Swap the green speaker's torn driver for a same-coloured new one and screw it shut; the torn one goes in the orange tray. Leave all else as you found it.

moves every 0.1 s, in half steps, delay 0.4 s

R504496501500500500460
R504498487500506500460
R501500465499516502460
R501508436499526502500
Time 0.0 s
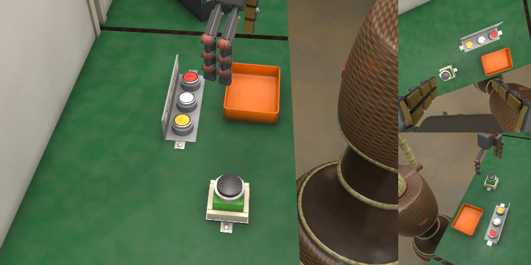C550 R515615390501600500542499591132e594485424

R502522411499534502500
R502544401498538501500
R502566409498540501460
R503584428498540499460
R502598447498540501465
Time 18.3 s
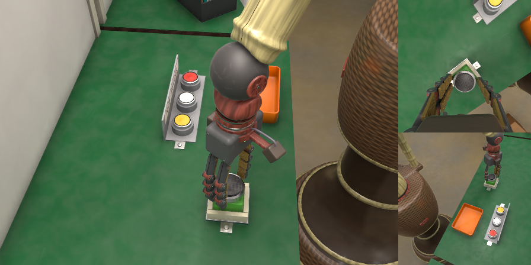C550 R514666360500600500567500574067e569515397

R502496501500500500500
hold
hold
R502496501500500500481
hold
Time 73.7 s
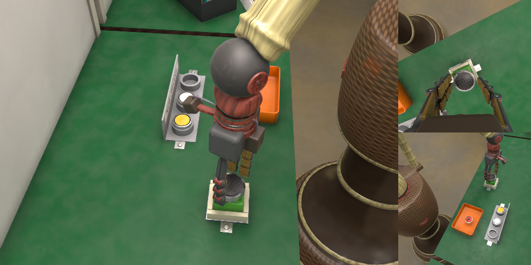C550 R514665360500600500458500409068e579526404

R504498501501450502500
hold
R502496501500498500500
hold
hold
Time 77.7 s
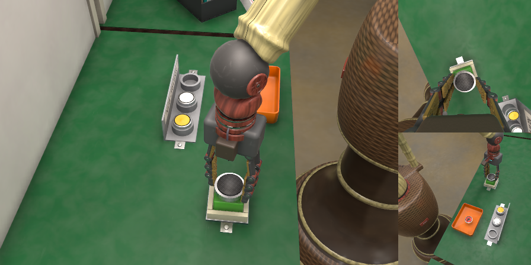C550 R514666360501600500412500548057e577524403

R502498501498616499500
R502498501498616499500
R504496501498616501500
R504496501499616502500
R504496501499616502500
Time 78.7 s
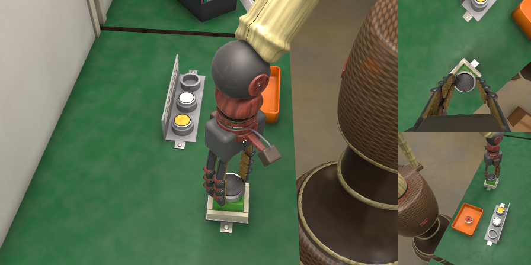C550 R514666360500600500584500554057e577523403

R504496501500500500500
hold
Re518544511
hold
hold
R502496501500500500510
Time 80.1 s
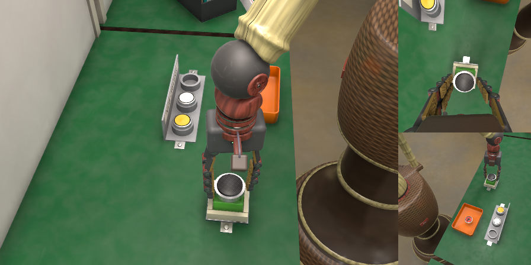C550 R514666360500600500600500505067e577523403

R502496501500384500500
R502498501500384500500
R502496501499384502500
R504496501501384502500
R504496501502384501500
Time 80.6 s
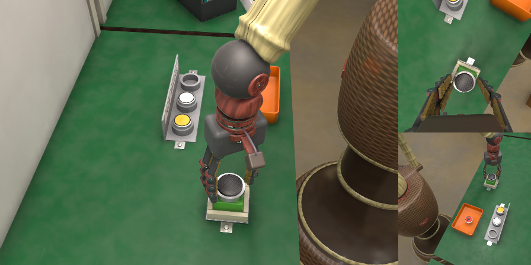C550 R514666360500600500590500544067e577523402

R504496501502384501500
R502496501500384500500
R501496502500384500500
R501496502500384500500
R502496501502384501500
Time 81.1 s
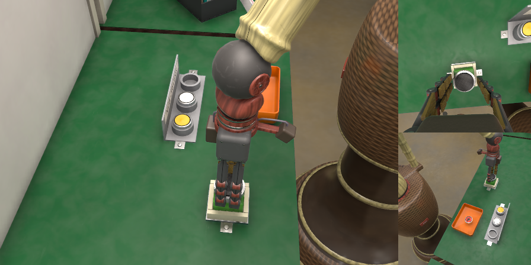C550 R514666360500600500508500600067e576523402

R502498501501384502500
R502498501499384502500
R504496501500384500500
R502496501502384501500
R502496501502384501500
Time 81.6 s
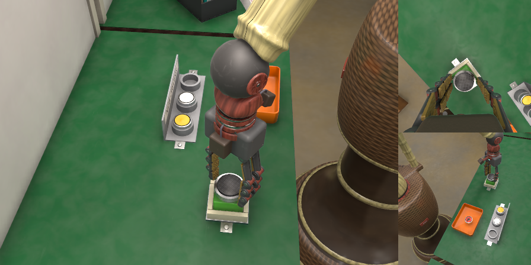C550 R514666360500600500418500558067e576522402

R504498501500384500500
R504496501499384502500
R503496503499384502500
R502494501501384502500
R502496501502384501500
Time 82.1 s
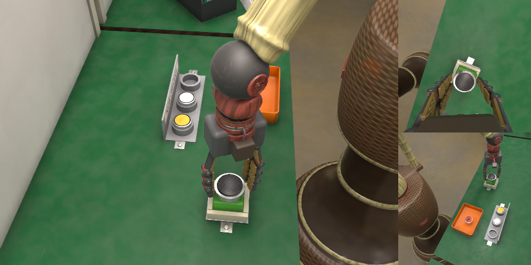C550 R514666360500600500409500459067e575522402

R502498501502384501500
R502496501500408500500
R502496501500452500500
Re507518504
Re507520506
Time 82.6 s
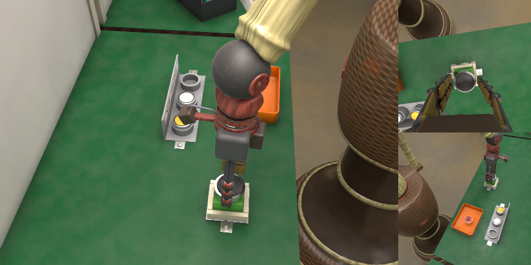C550 R514666360500600500489500401067e575522402

hold
hold
hold
R502496501500500500481
hold
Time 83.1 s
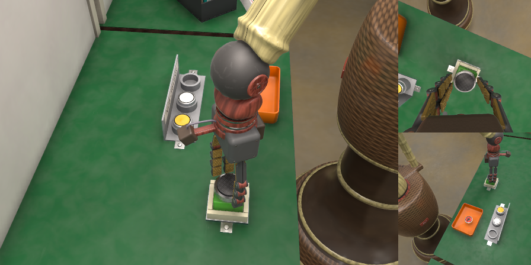C550 R514666360500600500530500405067e576523402

hold
hold
hold
hold
hold
hold
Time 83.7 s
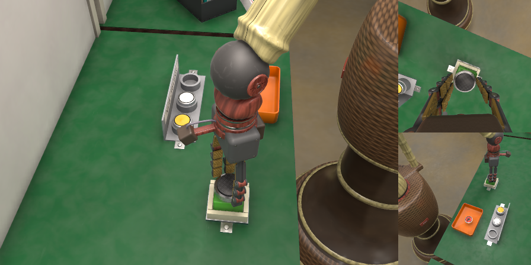C550 R514666360500600500530500405059e576523402

R504496501500526500500
R504496501500570500500
R504496501498602499500
R504496501498614499500
R504498501498616499500
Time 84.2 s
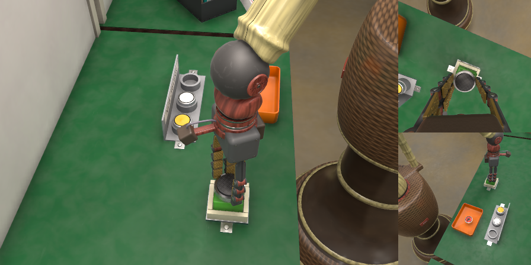C550 R514666360500600500529500404057e576523402

R504498501500616500500
R504498501500616500500
R504498501498616499500
R504498501498616499500
R504498501498616499500
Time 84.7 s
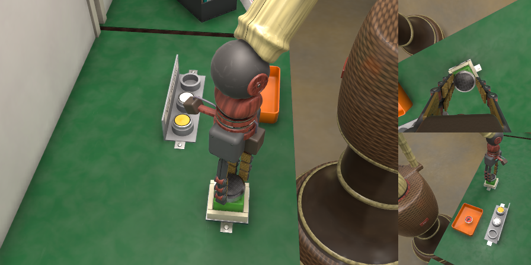C550 R514666360500600500441500419057e576523402

R504498501498616499500
R504498501498616499500
R504498501498616501500
R504498501498616501500
R502498501498616499500
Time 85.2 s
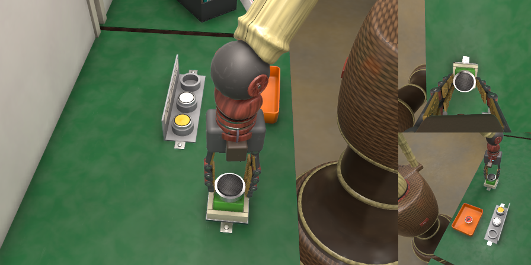C550 R514666360500600500400500498057e576522402

R502498501498616499500
R502498501498616499500
R504498501498616501500
R504498501498616501500
R504498501499616502500
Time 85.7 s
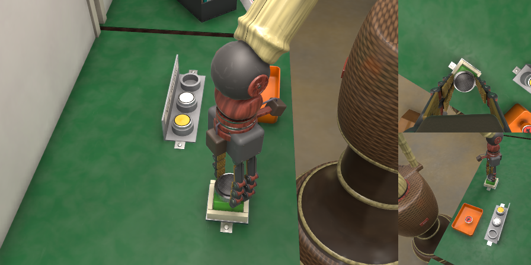C550 R514666360500600501457500590057e575522402

R502498501498616501500
R502498501498616501500
R502498501498618499500
R502498501500616500500
R502498501499592502500
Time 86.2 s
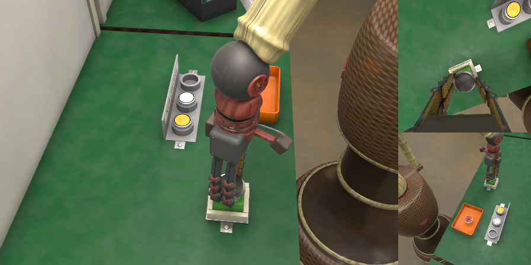C550 R514666360500600500555500583057e575522402

R504496501499548502500
hold
hold
R502496501500500500510
hold
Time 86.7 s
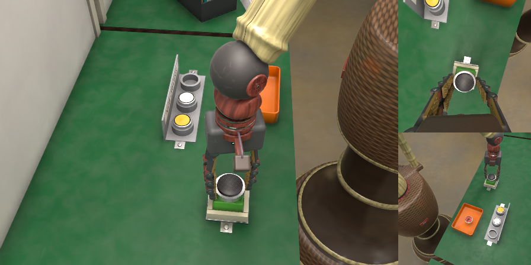C550 R514666360500600500600500506057e575522401

hold
hold
hold
hold
R502498501499492502500
R502498501499454502500
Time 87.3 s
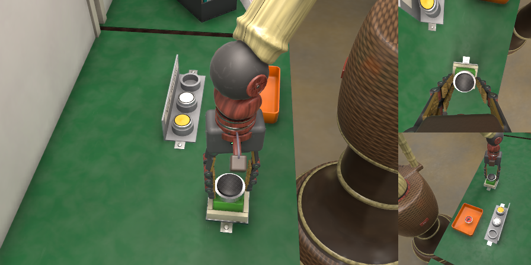C550 R514666360501600500600499504058e575521401

R504496501500412500500
R503496503502388501500
R503496503502384501500
R502496501500384500500
R502496501500384500500
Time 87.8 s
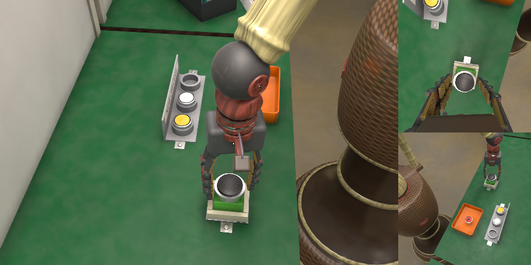C550 R514667359500600500599500517067e575521401

R502496501502384501500
R502496501502384501500
R502496501500384500500
R503498503500384500500
R501496502499384502500
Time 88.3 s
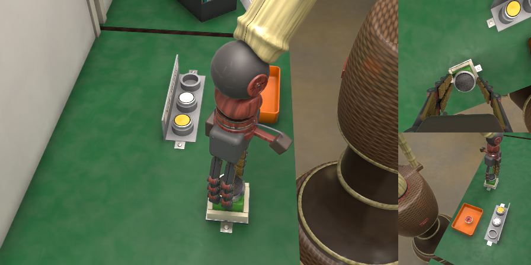C550 R514666360500600500538500593067e575521401

R502496501501384502500
R502496501502384501500
R504498501502384501500
R502496501500384500500
R502496501500384500500
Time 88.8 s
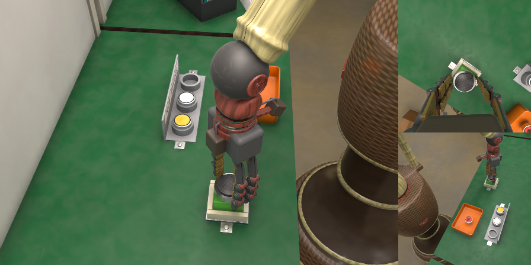C550 R514666360500600500440500580067e574521401

R502496501500384500500
R504496501499384502500
R504494501499384502500
R504496501501384502500
R502496501502384501500
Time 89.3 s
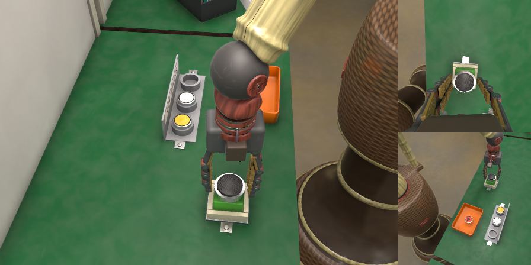C550 R514666360500600500401500489067e574521401

R502496501502384501500
R500496500500384500500
R504498501500392500500
R504496501500430500500
R504496501499472502500
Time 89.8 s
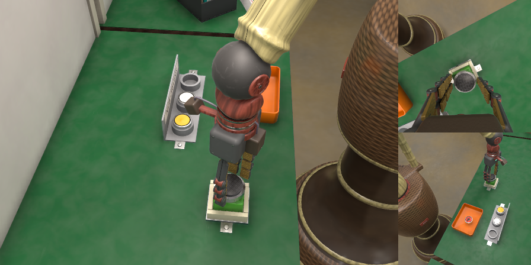C550 R514666360500600500459500409067e574520401

hold
R501496502500500500500
R502496501
hold
hold
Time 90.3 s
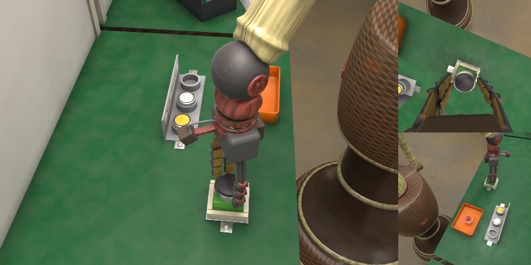C550 R514666360500600500530500405067e574520401

hold
R501496502500500500481
hold
R502496501
hold
hold
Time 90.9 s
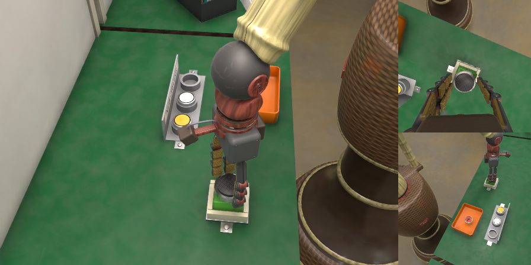C550 R514666360500600500530500405067e574520401

hold
hold
hold
hold
hold
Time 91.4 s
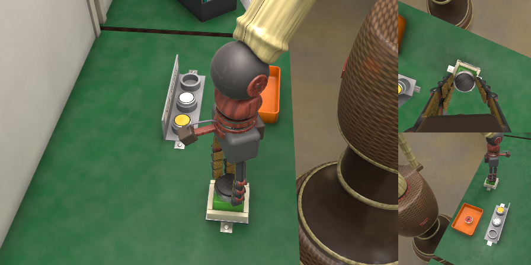C550 R514666360500600500530500405058e574520401

R504496501500526500500
R504496501500570500500
R504496501500602500500
R504496501498614499500
R504496501498616499500
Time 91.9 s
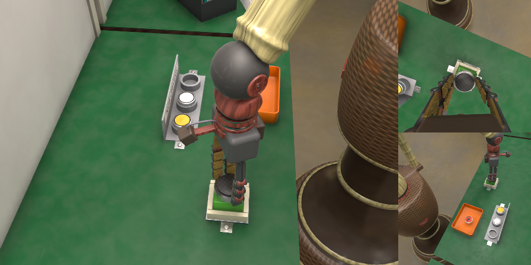C550 R514666360500600500529500404057e574520401

R503498503498616499500
R502498501500616500500
R502498501500616500500
R504498501498616499500
R504496501498616501500
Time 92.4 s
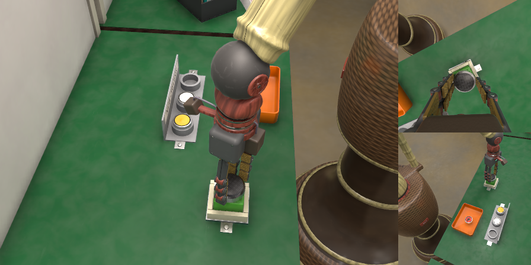C550 R514666360500600500441500419057e574520401

R504498501498616501500
R504498501498616499500
R502498501498616499500
R502498501498616499500
R504498501498616501500
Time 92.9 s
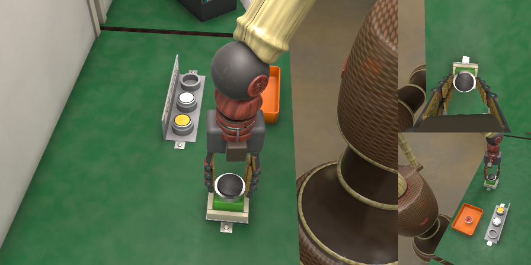C550 R514666360500600500400500509057e574520400

R504498501498616501500
R504498501498616501500
R502498501498616499500
R502498501498616499500
R502498501498616501500
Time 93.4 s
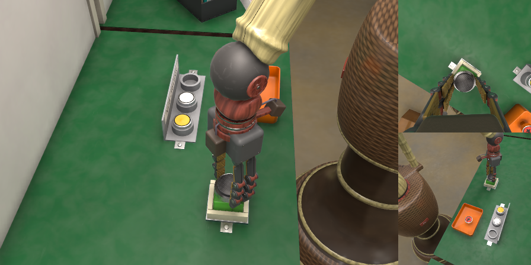C550 R514666360500600500457500590057e573520400

R504496501499616502500
R504498501499616502500
R502498501498616501500
R502498501498616499500
R502498501498592499500
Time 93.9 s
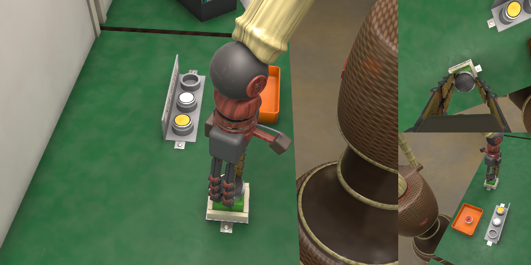C550 R514667360500600500555500583057e573520400

R502496501499548502500
R502496501499514502500
hold
hold
hold
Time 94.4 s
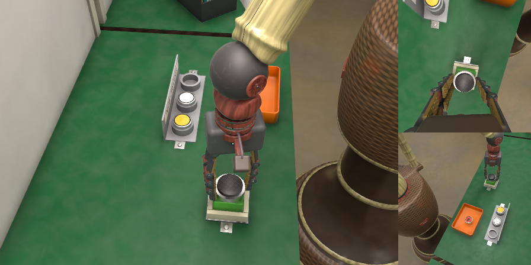C550 R514667360501600500600499507057e573520400

R502496501499500502510
hold
hold
hold
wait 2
R504496501500492500500
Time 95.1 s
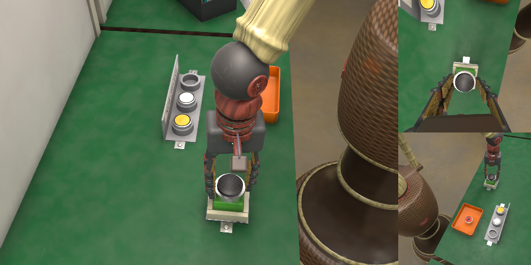C550 R514667360500600500600500505057e573519400

R504498501500454500500
R502498501500412500500
R502496501502388501500
R502496501502384501500
R504496501500384500500
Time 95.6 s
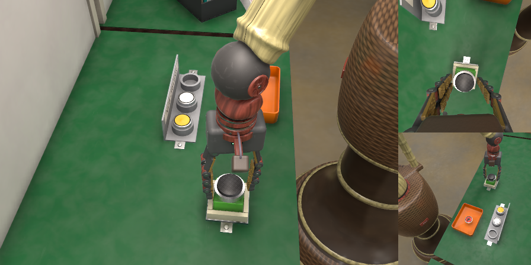C550 R514667360500600500600500510067e573519400

R503496503500384500500
R501496502499384502500
R502496501501384502500
R504496501502384501500
R504496501502384501500
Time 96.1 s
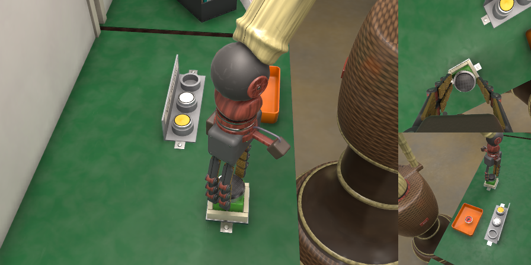C550 R514667359500600500547500588067e573519400

R503498503500384500500
R501498502500384500500
R502496501502384501500
R502496501501384502500
R504496501501384502500
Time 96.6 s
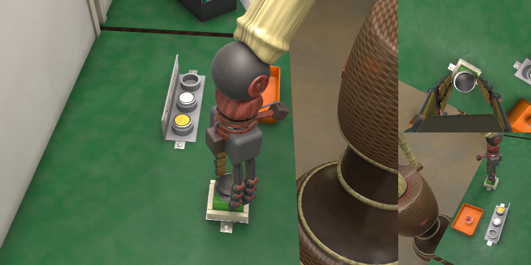C550 R514667360500600500448500585067e573519400

R504496501500384500500
R502496501500384500500
R502498501502384501500
R502498501501384502500
R502496501500384500500
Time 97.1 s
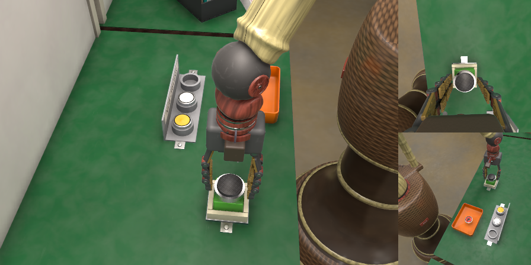C550 R514667360500600500400500509067e573519400

R502494501500384500500
R502496501502384501500
R504496501501384502500
R504496501499392502500
R504496501500430500500
